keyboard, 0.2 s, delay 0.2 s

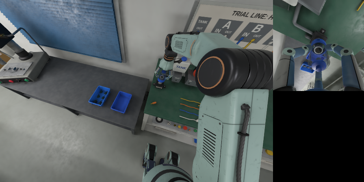R 191 522 470, 0 100 -1, -31 -1 -95, 43, tips 0 -28 145, 26 15 146, -26 16 146. Base. Camera 647, 0 84 54, 100 0 0

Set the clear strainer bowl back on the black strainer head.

> f1 x15
